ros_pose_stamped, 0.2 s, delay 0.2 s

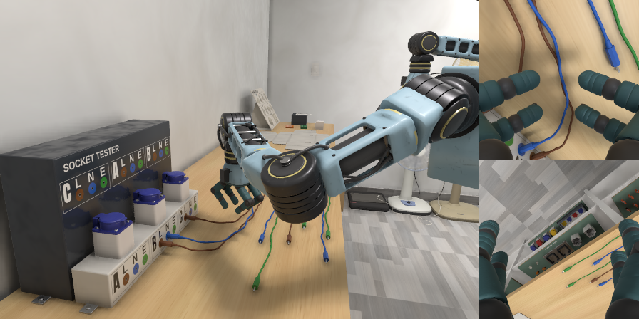R 345 -249 269, 0 0 -100, 0 100 0, 112, tips 19 -66 131, 19 66 131, -19 66 131, -19 -66 131. L 441 379 60, 0 -1 -100, -99 -16 0, 30, tips 19 23 109, 19 -23 109, -19 -23 109, -19 23 109. Base. Camera -222 856 416, 78 -57 -26, -59 -81 0
right_pose: {position: {x: 0.3450, y: -0.2495, z: 0.2686}, orientation: {x: 0.000, y: -1.000, z: 0.001, w: 0.001}}
right_gripper: {position: 0.1117}
right_thumb: {thumb_x: 0.0186, thumb_y: -0.0659, thumb_z: 0.1311}
right_index: {index_x: 0.0186, index_y: 0.0657, index_z: 0.1312}
right_middle: {middle_x: -0.0186, middle_y: 0.0657, middle_z: 0.1312}
right_ring: {ring_x: -0.0186, ring_y: -0.0657, ring_z: 0.1312}
left_pose: {position: {x: 0.4409, y: 0.3786, z: 0.0602}, orientation: {x: 0.763, y: -0.646, z: 0.005, w: 0.005}}
left_gripper: {position: 0.0301}
left_thumb: {thumb_x: 0.0186, thumb_y: 0.0230, thumb_z: 0.1091}
left_index: {index_x: 0.0186, index_y: -0.0234, index_z: 0.1092}
left_middle: {middle_x: -0.0186, middle_y: -0.0234, middle_z: 0.1092}
left_ring: {ring_x: -0.0186, ring_y: 0.0232, ring_z: 0.1089}
base: {forward: 0.0000, left: 0.0000, turn_left: 0.000}

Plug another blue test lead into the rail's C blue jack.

right_pose: {position: {x: 0.3449, y: -0.2493, z: 0.2686}, orientation: {x: 0.000, y: -1.000, z: 0.000, w: 0.001}}
left_pose: {position: {x: 0.3946, y: 0.3432, z: 0.0604}, orientation: {x: 0.911, y: -0.411, z: 0.007, w: 0.008}}
left_gripper: {position: 0.0300}
left_thumb: {thumb_x: 0.0186, thumb_y: 0.0236, thumb_z: 0.1093}
left_index: {index_x: 0.0186, index_y: -0.0233, index_z: 0.1093}
left_middle: {middle_x: -0.0186, middle_y: -0.0236, middle_z: 0.1094}
left_ring: {ring_x: -0.0186, ring_y: 0.0238, ring_z: 0.1092}
base: {forward: 0.0001, left: 0.0000, turn_left: 0.000}
